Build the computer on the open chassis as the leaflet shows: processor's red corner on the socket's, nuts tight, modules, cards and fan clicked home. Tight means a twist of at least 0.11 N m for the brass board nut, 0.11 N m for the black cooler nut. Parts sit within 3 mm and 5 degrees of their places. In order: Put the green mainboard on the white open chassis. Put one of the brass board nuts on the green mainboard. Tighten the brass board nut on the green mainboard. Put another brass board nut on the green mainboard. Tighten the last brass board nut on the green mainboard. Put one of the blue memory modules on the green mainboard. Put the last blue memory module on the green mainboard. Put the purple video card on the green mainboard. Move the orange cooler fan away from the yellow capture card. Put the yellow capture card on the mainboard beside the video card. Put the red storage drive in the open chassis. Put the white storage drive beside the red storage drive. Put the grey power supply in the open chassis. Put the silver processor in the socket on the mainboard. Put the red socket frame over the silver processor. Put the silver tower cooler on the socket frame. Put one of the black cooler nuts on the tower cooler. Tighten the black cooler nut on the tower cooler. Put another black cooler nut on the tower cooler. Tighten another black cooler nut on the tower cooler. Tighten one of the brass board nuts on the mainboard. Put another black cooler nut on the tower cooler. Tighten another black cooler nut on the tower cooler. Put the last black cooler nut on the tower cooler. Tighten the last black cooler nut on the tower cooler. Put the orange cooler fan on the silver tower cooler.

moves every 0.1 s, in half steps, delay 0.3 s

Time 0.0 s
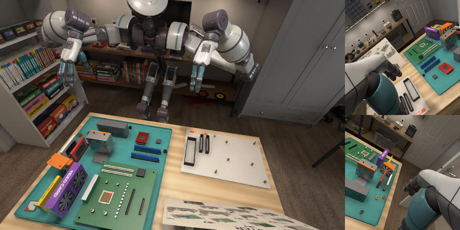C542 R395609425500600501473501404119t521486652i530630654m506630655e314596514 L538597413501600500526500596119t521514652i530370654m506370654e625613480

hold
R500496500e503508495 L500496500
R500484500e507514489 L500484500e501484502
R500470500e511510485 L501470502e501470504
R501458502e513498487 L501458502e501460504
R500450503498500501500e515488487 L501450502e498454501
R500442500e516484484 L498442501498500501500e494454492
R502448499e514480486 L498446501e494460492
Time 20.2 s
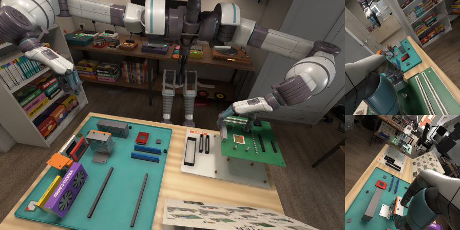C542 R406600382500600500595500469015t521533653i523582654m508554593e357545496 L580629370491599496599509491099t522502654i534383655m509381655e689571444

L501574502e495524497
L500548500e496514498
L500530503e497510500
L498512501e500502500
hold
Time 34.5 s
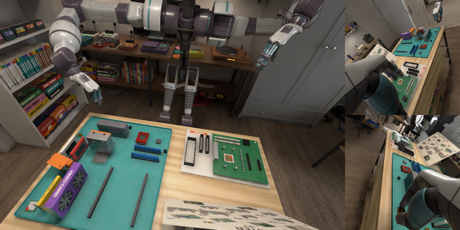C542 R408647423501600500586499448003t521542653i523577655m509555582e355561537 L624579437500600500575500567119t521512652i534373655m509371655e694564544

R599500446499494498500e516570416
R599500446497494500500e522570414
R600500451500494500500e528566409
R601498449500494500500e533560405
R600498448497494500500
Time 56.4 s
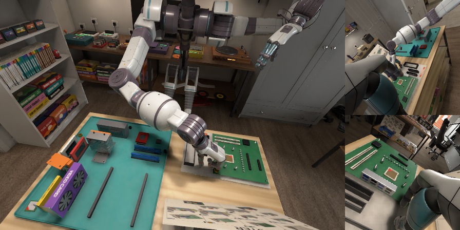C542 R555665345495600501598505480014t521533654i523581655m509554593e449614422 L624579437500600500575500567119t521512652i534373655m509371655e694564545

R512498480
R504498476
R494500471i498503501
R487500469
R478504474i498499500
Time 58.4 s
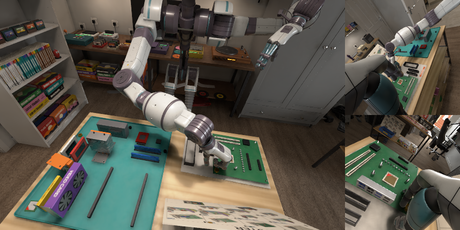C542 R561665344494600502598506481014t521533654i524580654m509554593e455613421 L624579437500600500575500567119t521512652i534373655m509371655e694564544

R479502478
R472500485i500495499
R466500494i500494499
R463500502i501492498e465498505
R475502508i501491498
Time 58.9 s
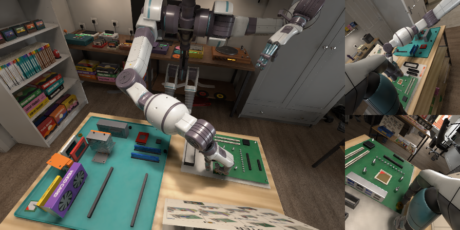C542 R560665338495600502598505481018t521533654i522588656m509554593e458612419 L624579436500600500575500567119t521512652i534373655m509371655e694564545

hold
R498500501i500499500
Ri499502501
hold
Ri500502500
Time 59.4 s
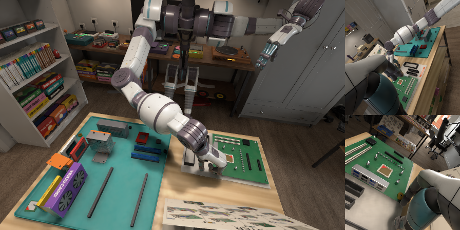C542 R554665338495600501598505480014t521533654i523581654m509554593e453612420 L624579437500600500575500567119t521512652i534373655m509371655e694564545

R502500514
R507502546
R521502556
R544502534
R549498503500496497500
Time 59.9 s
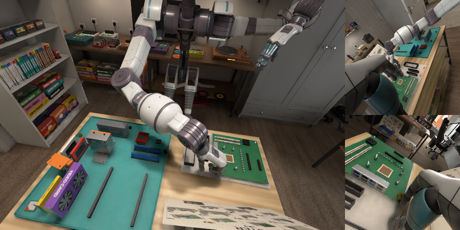C542 R554665339494600501598506480015t521533654i523582654m509554593e452612420 L624579437500600500575500567119t521512652i534373655m509371655e694564545

R534502482501484492500
R514504470500476487500
R507504468498472486500
R506504476498478488500
R505502488499488493500
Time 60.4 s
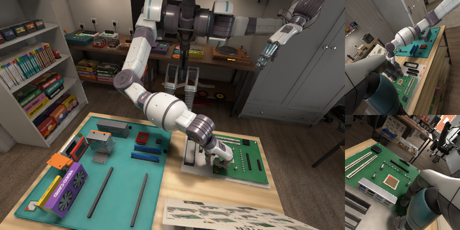C542 R563665345497600501599503486015t521533654i523583654m509554593e456614421 L624579437500600500575500567119t521512652i534373655m509371655e694564545

hold
hold
hold
hold
hold
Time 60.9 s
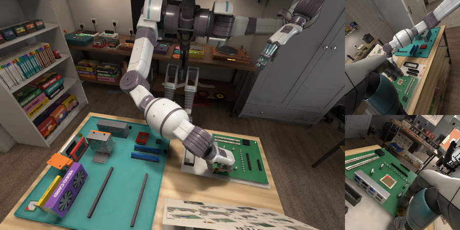C542 R565666340506600501600494501015t521533654i523583654m509554593e463614420 L624579437500600500575500567119t521512652i534373655m509371655e694564544

R499500498
R497500497500500503500
hold
R500500500500500500500
hold
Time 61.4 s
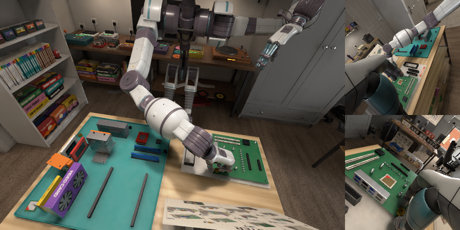C542 R564666340505600500600495501015t521533654i523583654m509554593e463614420 L624579437500600500575500567119t521512652i534373655m509371655e694564545

Rt500503500
Rt500507500i500497501
hold
Rt500506499i500496500
Rt500506500i500494500
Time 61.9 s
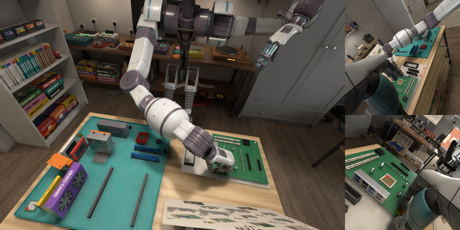C542 R564666340505600500600495501014t521534654i523583654m509554593e463614420 L624579437500600500575500567119t521512652i534373655m509371655e694564545

Ri501493500
Rt500499500
Rt500503499
Rt501510497i501492497m500500498
Rt502516495i502487495m500499496
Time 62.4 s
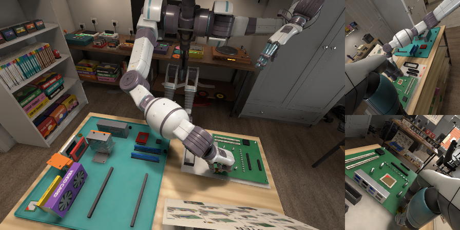C542 R564666339505600500600495501004t521541654i523577656m509554593e463614420 L624579437500600500575500567119t521512652i534373655m509371655e694564544

Rt502518494i502485494
R501500502t502517495m500500496
R503500503500502500500m500500496
R503498503500512500500m500500496e484500503
R503498503500522500500m500500496
R501498502500528500500
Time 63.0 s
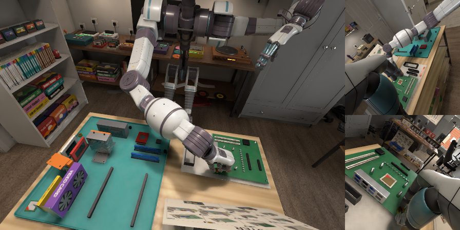C542 R564666340505600500600495501002t521542653i524575655m509553589e463614420 L624579437500600500575500567119t521512652i534373655m509371655e694564544

R501498502500528497500i502486496m500500496
R501498502499522498500
R501498502499514498500t506517495m500500497
R502498499500510500500m500501498
R502498499500510500500
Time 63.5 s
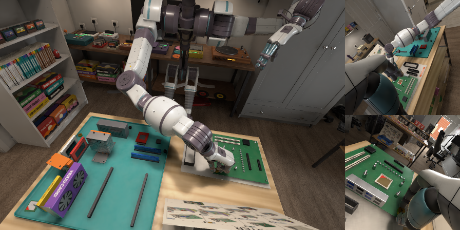C542 R564666340505600500598495482002t518542653i524575654m509554583e457616422 L624579437500600500575500567119t521512652i534373655m509371655e694564545

R500498500500510500500
R501498502499510498500t507517495m500501499
R500500500499510498500
R501498502500510500500
R501498502500510500500e492496499
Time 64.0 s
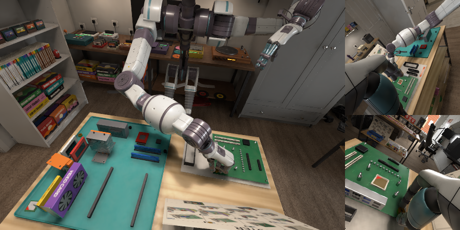C542 R564666340505600499596495472003t518542653i524575655m509555580e455617423 L624579437500600500575500567119t521512652i534373655m509371655e694564545

R500500500500510500500e490496498
R500498500500510500500t508517495
R501498502500512500500
R501498502500518500500
R500498500500524500500
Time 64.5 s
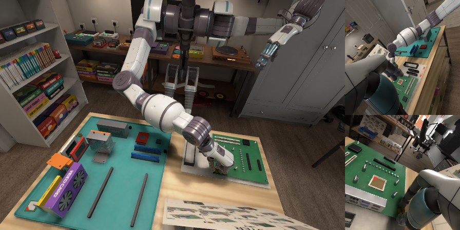C542 R564666340505600498593495463003t518542653i524575655m509555579e453617423 L624579437500600500575500567119t521512652i534373655m509371655e694564545

R500500500500528500500t509517495
R501500502500530500500
R501498502499530498500
R503498503499530498500
R504498505500530500500
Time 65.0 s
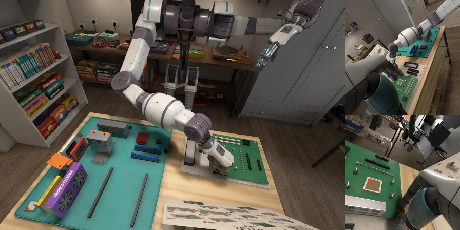C542 R564666340504600498585495447003t518542653i524575655m509555579e451618424 L624579437500600500575500567119t521512652i534373655m509371655e694564544

R504498505500530500500t510517495i502487496
R504500505498528501500
R505498506498528501500e508508504
R507498505500530500500
R505498503500528500500
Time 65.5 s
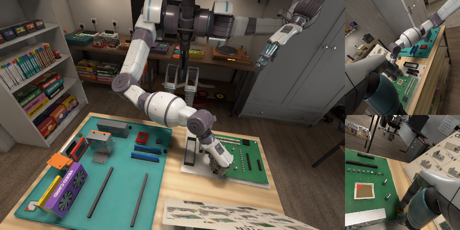C542 R563666339504600497567495426002t518542653i524574655m509555579e450622426 L624579436500600500575500567119t521512652i534373655m509371655e694564544

R505498503500518500500
hold
hold
hold
R500500500
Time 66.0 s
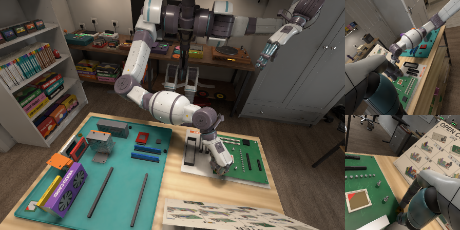C542 R563666339503600496548495413002t518542653i524574655m509555579e452625428 L624579437500600500575500567119t521512652i534373655m509371655e694564544

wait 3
Rt510516495i501488496
Rt505508498i501494498
Rt499500500i501500500
Rt499499500i500501500
Rt500499500
Rt501499500i499501500
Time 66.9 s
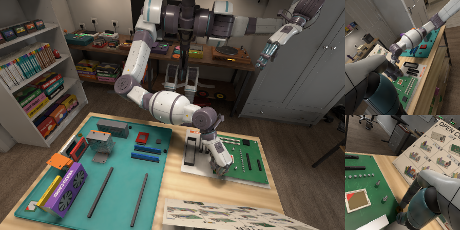C542 R563666339503600496548495412003t520542653i524575655m509555579e452625428 L624579437500600500575500567119t521512652i534373655m509371655e694564544

Rt502499500i500501500
Rt501495500i499505500m500500501
Rt502493500i499506500m500497505
Rt502495500i499504500m500499509
Rt502498500m500499509
